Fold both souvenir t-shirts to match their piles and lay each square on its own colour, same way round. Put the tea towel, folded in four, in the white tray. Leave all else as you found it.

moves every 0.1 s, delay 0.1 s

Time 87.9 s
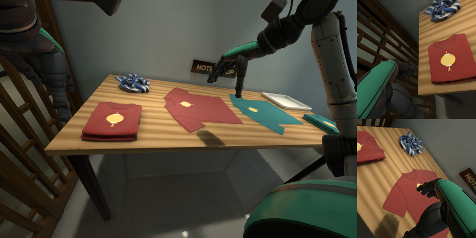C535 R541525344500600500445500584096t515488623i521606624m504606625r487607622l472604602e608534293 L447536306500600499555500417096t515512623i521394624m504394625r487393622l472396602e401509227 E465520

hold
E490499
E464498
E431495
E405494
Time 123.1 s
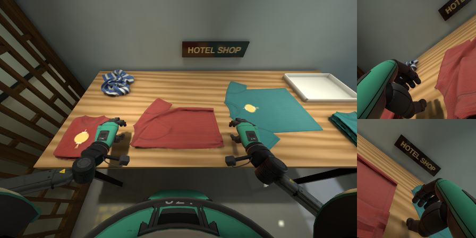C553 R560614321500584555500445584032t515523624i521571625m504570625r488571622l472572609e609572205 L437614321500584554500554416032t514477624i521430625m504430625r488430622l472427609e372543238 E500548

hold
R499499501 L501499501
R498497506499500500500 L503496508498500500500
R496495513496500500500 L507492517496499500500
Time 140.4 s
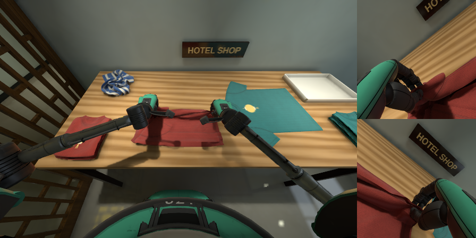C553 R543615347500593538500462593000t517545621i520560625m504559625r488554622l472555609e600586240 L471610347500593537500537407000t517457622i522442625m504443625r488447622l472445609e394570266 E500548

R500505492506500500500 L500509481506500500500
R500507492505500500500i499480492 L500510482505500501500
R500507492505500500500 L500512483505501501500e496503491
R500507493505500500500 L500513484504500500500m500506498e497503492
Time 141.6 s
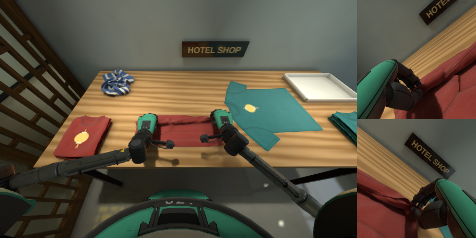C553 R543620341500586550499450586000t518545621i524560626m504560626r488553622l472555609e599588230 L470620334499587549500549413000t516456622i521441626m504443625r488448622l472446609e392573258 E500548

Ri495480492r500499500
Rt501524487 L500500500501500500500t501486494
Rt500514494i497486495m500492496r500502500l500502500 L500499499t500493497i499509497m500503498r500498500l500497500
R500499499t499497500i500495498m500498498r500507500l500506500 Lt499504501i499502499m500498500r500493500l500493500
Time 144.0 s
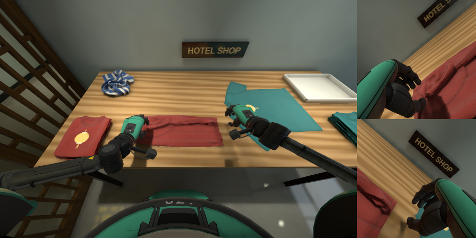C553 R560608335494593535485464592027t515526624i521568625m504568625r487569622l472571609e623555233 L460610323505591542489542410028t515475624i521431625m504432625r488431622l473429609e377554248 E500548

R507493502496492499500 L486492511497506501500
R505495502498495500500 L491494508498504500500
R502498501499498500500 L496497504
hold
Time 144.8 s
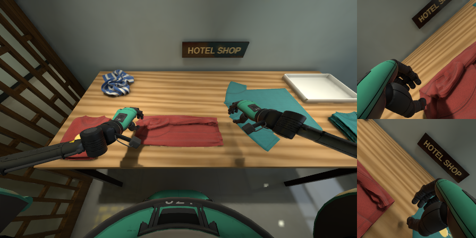C553 R563606335492595530475469592027t515526624i521568625m504568625r487569622l472571609e626546235 L455607327508592537481538409030t520474625i521429626m504430626r488431622l473429609e375548246 E500548

Lt549453474i505436479m500445497r497457498l494480498
Lt530440460i505442472m501433482r496442487l490462488
Lt501446458i502471482m501448477r497448479l490459480
Lt487464472i501490492l494473482
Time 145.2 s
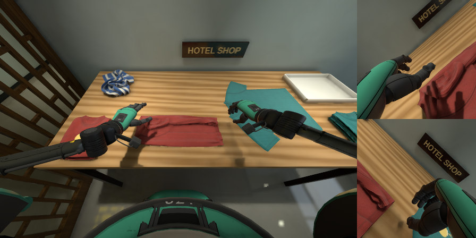C553 R563606335492595530475469592027t515526624i521568625m504568625r487569622l472571609e626547235 L455607327508592537481538409038t570413586i526361602m504359614r484372612l463392599e375548246 E500548

Lt488484489i500495495m500490491r499488491l498488489
Lt493495498i500497496m500493493r499491491
Rt501500500i500502500 Lt496499500i500499498l499496496
Rt521505500i501512501m500508503r500503500 Lt499500500i500499498
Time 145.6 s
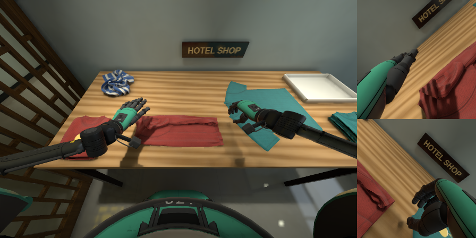C553 R563606335492595530475469592028t515526624i521569625m504568625r487569622l472571609e626547235 L455607327508592537481538409029t556396574i526358598m504347603r482356599l460379587e375548246 E500548

Rt543527490i503542495m500527505r499512502l498507500 Lt499500500
Rt549547474i505564480m500556497r497543498l494519497
Rt530560459i505557473m500567481r496558488l490540486
Rt496556457i502529481m500551476r497553480l491542479
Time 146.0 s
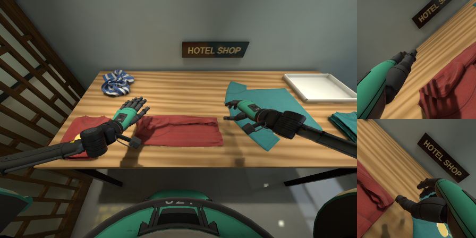C553 R562606335492595530475469592043t570569601i526631610m504624624r485610621l466592606e626547235 L455607327508592537481538409030t556396574i527357597m504346602r482355597l460377585e375548246 E500548

Rt488534473i501510491m501526482r498529483l495527483
Rt492513489i500505494m501510491r499512490l499510491
Rt495504498m500506494r499508492l499504496
R499500499r500507493l499504495
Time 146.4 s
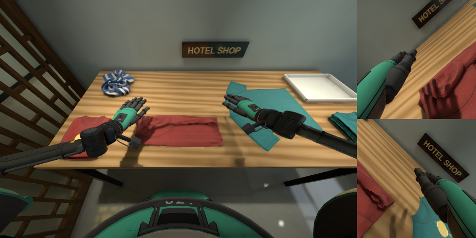C553 R562606335492595530475469592029t560602574i526641600m505651605r483640602l461620589e626547235 L455607327508592537481538409030t556396574i527357597m504346602r482355597l460377585e375548246 E500548

R494501496500501500500t496501501 L503501498499501500500
R488503493500503500500t498501500m500501499l500500499 L506503495
R481505489499504500500l500499501 L510505493498502501500
R477507487499505500500l500502497 L512507492497503501500
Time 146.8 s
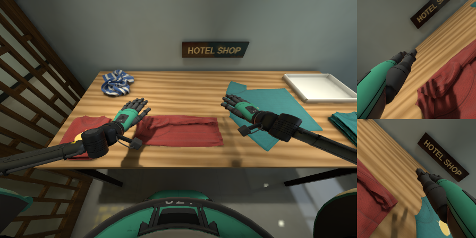C553 R558607333493595529478470593028t556604575i526641601m504654602r483645597l461620589e624553234 L458608326508593535480536409030t556396574i527357597m504346602r482355597l460377585e375550247 E500548

R476509487500505500500t501500500 L512509493497504501500
R477511487500505500500 L512512492497503501500
R478513487499505499500t499500500 L511513492497503500500e504506507
R478514488499505500500t497501500 L511514493498503500500e504507506
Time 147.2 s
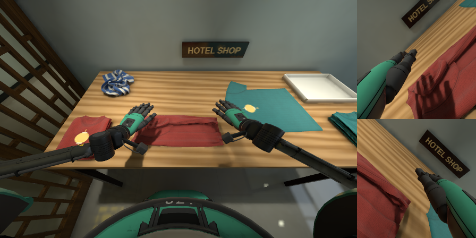C553 R548612327496596529485470594029t557603575i526641601m504654602r483645597l461620588e617567232 L463613322509595531475532409030t556396574i527357597m504346602r482355597l460377585e377553249 E500548

R480517489500504500500 L510516494498503501500
R483521490500503500500t499501500 L509520494498502501500
R487524492499503500500t501500500 L506523496
R491526495 L505525497499501500500
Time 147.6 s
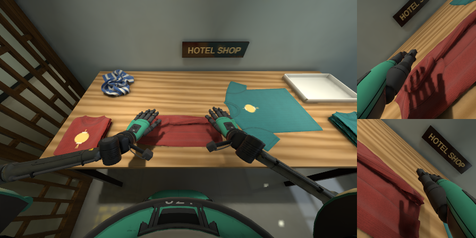C553 R541620323497596529491471595028t555604575i526641601m504654602r483645597l461621588e609578229 L466621320509596528472530409030t556396574i527357597m504346602r482355597l460377585e379558251 E500548

R496528497t499500500 L502526499
R499527499t500500499 L500525499
R500522499t501500500 L500519499
R500515500e497503499 L500513500
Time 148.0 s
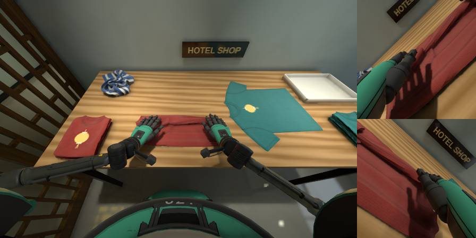C553 R540631322497596529491471595028t555604574i526641601m504654602r483645597l461621588e605582226 L467631319509596528471529409030t556396574i527357597m504346602r482355597l460377585e382563251 E500548

Rl499502497e499501501 L500506500
hold
hold
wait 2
R500501500 L500501500
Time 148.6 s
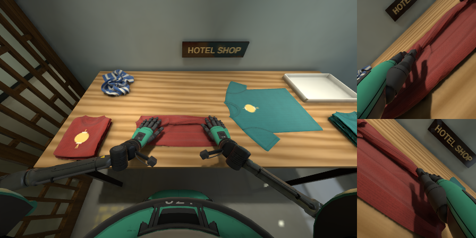C553 R540633322497596529491471595028t556604574i526641601m504654602r483645597l461620588e605582226 L467633319509596528471529409030t556396574i527357597m504346602r482355597l460377585e382564251 E500548

R500503499 L500503500
R500505499 L500504499
R500505499 L500505499
R500505498 L499506499
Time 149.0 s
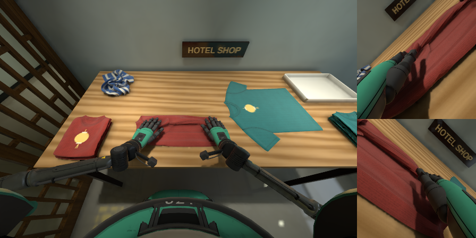C553 R540635322497596529491471595028t556604574i526641600m504654602r483645597l461620588e605583226 L467635319509596528471529409030t556396574i527357597m504346602r482355597l460377585e382564251 E500548

R500506498 L499506499
R500506499i501503496 L499505499
R500505499 L500505499
R500504499i501503495 L500506498
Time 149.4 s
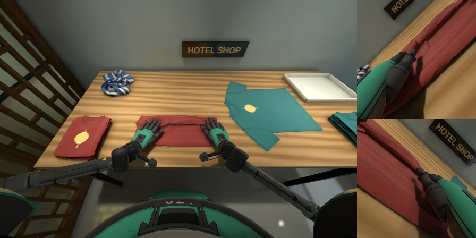C553 R540637322497596529491471595029t556604574i526642599m504654602r483645597l461620588e604583225 L467637319509596528471529409030t556396574i527356596m504346601r482355597l460377585e383565250 E500548

R500504499i501503495 L500506498
R500504499i501503494 L499506499m500501501
Ri501503495 L499506499m500502502
R500503500i501502495m500499501 Li500502502m500503503r500502502
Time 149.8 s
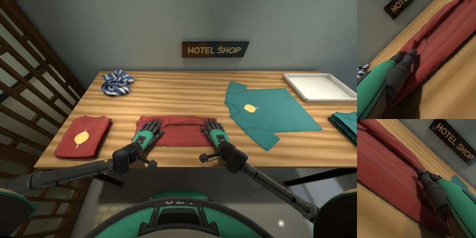C553 R540638321497596529491470595030t556604574i526644596m504654601r483645597l461620588e604583225 L466639318509595529471530409032t556396574i527355595m504344599r482353595l460377585e383566250 E500548

R500504500i501503494 L500504499i500502503m500504504r500503503
R500504500i502503493m500498502r499499501 L500504499i500503504m500504505r500503504
R500504499i502503493 L500505499m500505506r500503504
Ri501502494 L499505498
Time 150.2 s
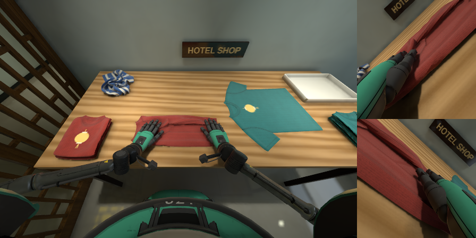C553 R540639321497595530491470595032t556604574i528647590m504655599r482646596l461620588e603584224 L467639319509595530471531410032t556396574i526355595m504344599r482353595l460377585e383567250 E500548

R500503500i500500501m501496504r500498502 L499505498i501504505m500505507r501504505
Ri499497506r500497503 Lm500506507
Rm501495506 Lr500505505
Ri499496506r500496504 Li501505505m500507507
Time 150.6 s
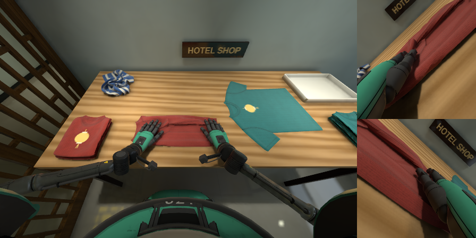C553 R540639321497595530491470595032t556604574i528647592m504655599r482646596l461620588e603584224 L467639319509595531471532410031t556396574i527355596m504345600r482354597l460377585e383567249 E500548

Ri499496505m501495506 Lr500505505
R500502499i499496505m501494506r499497504
R500497499498501500500i499496505m501494506r499497504 L499500498m500506507
R500490500m501495506 L499493499i500504505
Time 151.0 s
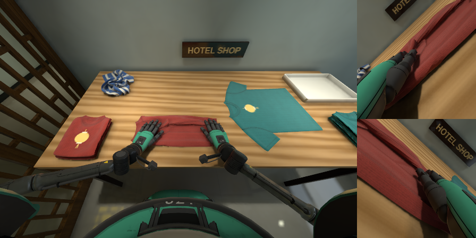C553 R540638321497595530491470595029t556604574i527644596m504653602r482644598l461621588e603584224 L467638318509595530471532410030t556396574i527357597m504346602r482355598l460377585e383566249 E500548

R500480501497500499500i499497504 L500482500496500501500m500506506
R501470502r500500499 L500472502496501501500m500504504
R502466504497496500500i500501499m500502498r501502498 L499465506496504501500i500499499m500501500r500499499
R504466507496492500500i500502498m499504496 L498466509496507501500i500497496m500496496r500497497
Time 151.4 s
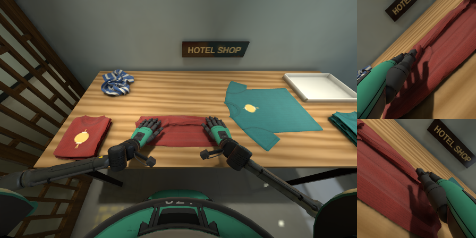C553 R540627322497596527489473596027t556604574i526642599m505650606r482643599l460621588e607580227 L466628319509596526469527409026t556396574i527360601m504352607r482359601l460377585e380561250 E500548

R505470510496488500500i500502497 L497471512496510501500m500495495r500497496
R507476511496485499500r500500499 L497476514495511501500m500496496
R507482511496484499500m500500499 L496481514495512501500m500498498r500499499
R507485511496484500500 L496485513496512501500
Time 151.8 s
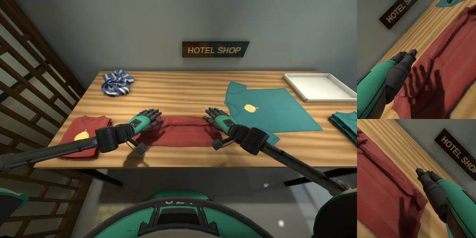C553 R543617326494598520470479593029t556604574i526643597m504653603r483644598l460621588e616568236 L465618324510598518454520414029t556396574i527357597m504347602r482356597l460377585e378552253 E500548

R507488511496484500500l500499501 L496488513497512502500
R507491510496484499500l500502497 L497490513497512502500
R508493511497484499500 L497493513496512502500
R507495511497485499500 L497495513496511502500
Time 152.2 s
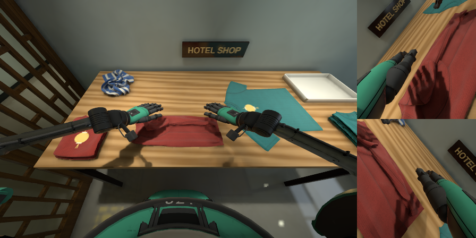C553 R546613330492599513448484584029t556604574i526643596m504653602r482644597l461620589e621559243 L463614329510599511439515422030t556396574i527357597m504347602r482355598l460377585e378548257 E500548

R506496509497487499500 L497496511497510501500
R504497506498490500500 L498497507498508501500
R503498503499494500500 L499498504
R501500501500498500500 L499500501500501500500
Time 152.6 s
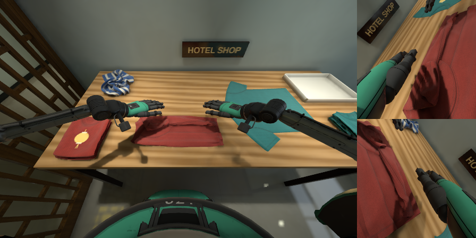C553 R548611333491599509436487576029t556604574i526643596m504653602r482644597l461621588e621557246 L463613333509599507430511429030t556396574i527357597m504347602r482355598l460377585e379546260 E500548

L500500500
hold
hold
Lt507504502i499503503m500501501
Lt522527517i497509510m500510509r501504504l501501501
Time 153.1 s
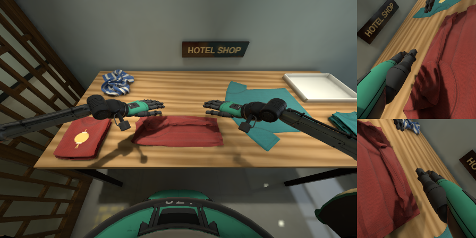C553 R548612333491599509436487576029t556604574i526643596m504653602r482644597l461621588e621557246 L463613333509599507430512429030t557397575i527358598m504347602r482355598l460377585e379546260 E500548

Lt518556535i496524521m500526518r502512512l503504505
Lt488582545i495533523m500537519r504528520l507510510
Lt442590533i497526515m500532512l510515514
Lt447558516i498515507m500521505r503524511l508511509
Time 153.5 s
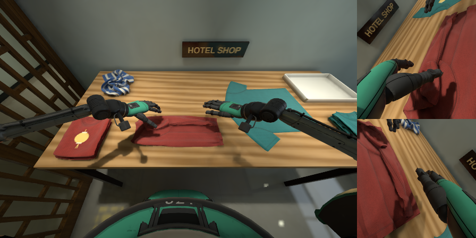C553 R548612333491599509436487576029t556604574i526643596m504653602r482644597l461621588e621557246 L463613333509599507430512429077t554479623i522389622m504384623r486380617l467387596e379546260 E500548

Lt463531501m500510502l504506505
Lt485513497r501508503l502503502
Lt493507498l501503502
Rt501499500i500499501l500499500
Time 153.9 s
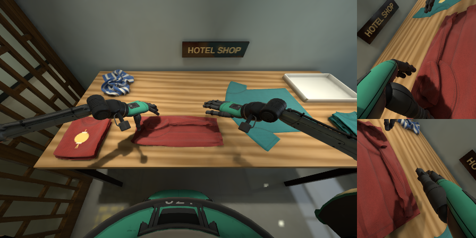C553 R548612333491599509436487576029t556604574i526643596m504653602r482644597l461621588e621557246 L463613333509599507430512429096t516511623i521394624m505393625r488393622l471395601e379546260 E500548

Rt515486509i499493509m500496505r500499502 Ll501502501
Rt522458526i497483516m500482514r501492508l501501499
Rt506429542i495469523m500474518r503479517l504497503 Ll501501501
Rt466412542i496470519m500463517r504472519l508491508 Ll500501501
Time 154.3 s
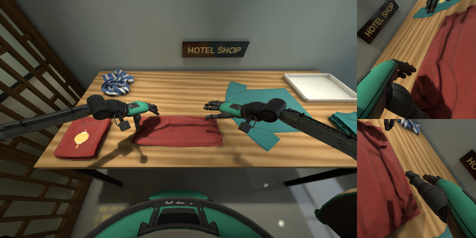C553 R548612333491599509436487576049t576566600i523624615m504636615r484635606l463618591e621557246 L463613333509599507430512429096t515512623i521394624m505394625r488393622l472396602e379546260 E500548

Rt445424524i498482509m500474510r503478513l509488510 Ll500500501
Rt454456508m500482504r502485507l506492506 Ll500499500
Rt477477497m500492501r501490504l503495504
Rt491490497
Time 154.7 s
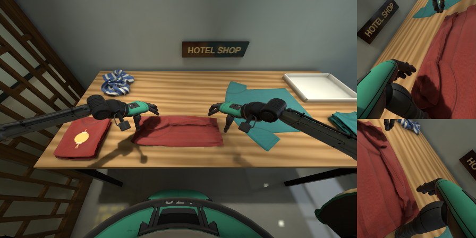C553 R548612333491599509436487576096t522493625i521603625m504608625r487610620l471606601e621557246 L463613333509599507430512429096t515512623i521394624m505394625r488393622l472396602e379546260 E500548

R501499499500499500500t493503499i500496500m500494500r500492501l501496503 L502499501500501500500t500496501i500509501m499505500r500504500l500503502
R503497496500496500500t495512501i500491500m500490500r500489500l501493504 L508497503500505500500t500491501i500515501m499511500r500510500l500508504e503498508
R506496493499492499500t497517501i500491500m500488500r500488500l501492504 L516494505500508501500t500489501i500515501m500513500r500511500l500508504e507498516
R508495490499488499500t499514500i500493498m500487500r500487500l501491504 L525492509500512501500t500487500i500513500m500513500r500511500l500507503e513502523
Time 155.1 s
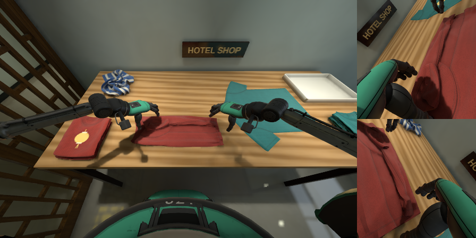C553 R549611331491599509432488572080t515500624i521594626m505597625r487598621l472598606e622554245 L466612334509599507426511434083t515503624i521408625m504404625r488402622l472403606e380546263 E500548

R509495488499486499500t500512500i500492499m499488500r500487500l500491504 L532491511500515501500t500488500i500513500m500512500r500511500l500506503
R509494487499485499500t500511500i500488500m499488500r500487500l500493503 L535490511500516502500t500488500i500511500m500512500r500511500l500510503
R508495487499484499500t500506500i500487500m500488500r500489500l500492501 L537492510500516502500t500488500i500505500m500511500r500511500l501510502
R506496487499483499500t500504500i500494500m500495500r500495500l500492500 L539493509500516501500t500497500m500500501r500509500l501510501
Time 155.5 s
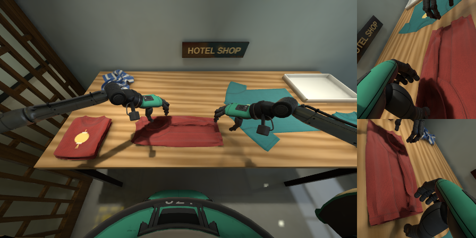C553 R552609326492600506418490556052t515514624i521581625m504582625r487582621l473588610e624549244 L480608339508600504412509453054t515489624i521422625m504419625r488416622l472414609e389549276 E500548

R504497488499484498500t500502500i500496500m500495500r500496500l500497500 L542495508500515501500t500492500i500505500m500501500r500506500l500506500
R503498488499484498500t500506500i500497500m500499500l500496500 L544496506500514501500t500499500i500501500m500503500r500502500l500501500
R502499489499485499500t500499500i500499500r500499500l500499500 L546498504500514501500t500497500i500502500m500503500r500501500l500501500e536503528
R499500490499486499500t500504500i500497500m500498500l500497500 L546500502500512501500t501488498i500506499m500506499l500501500
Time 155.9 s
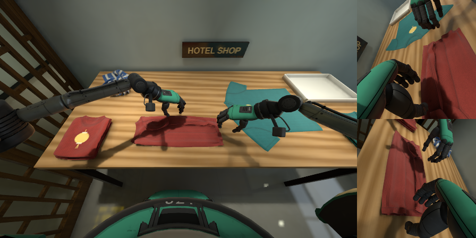C553 R554608321493600503407493535045t515518624i521577625m504578625r487578621l473581609e624548244 L499607341507600502404507473047t515484624i521424625m504421625r488421622l473418609e404551288 E500548

R497502491499487499500t500498500i500501500m500499500 L546502500500511501500t500499500i500499500m500501500
R494504492499487499500 L546504499500510501500
R492506493500488499500t500498500i500501500l500499500 L546506499500509501500
R490507494500489498500 L545508499500508501500t500503500
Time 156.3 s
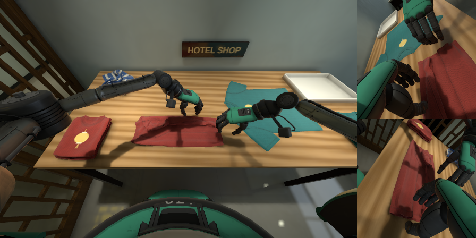C553 R552610317495600501402494517046t515516624i521577625m504577625r487578621l472580609e622552246 L518609341505600500401505488045t515482624i521423625m504423625r488422622l472420609e421553296 E500548

R488508494500490498500r500499500 L545509499501507501500e544503510
R486509495500491499500 L544511499501506500500e544502507
R486509496500492500500 L541511498501505500500
R489507497500494500500 L532510498500504500500
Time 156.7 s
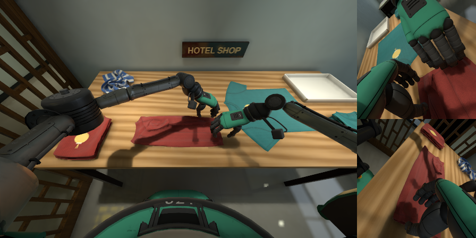C553 R546614315496600500400496503046t515516624i521577625m504577625r487578621l472580609e619558249 L537613341504600500400504498046t515484624i521423625m504423625r488422622l472420609e440555300 E500548

R492505498500496500500 L521506498
R496502499 L509503499501501500500
L502500500
hold
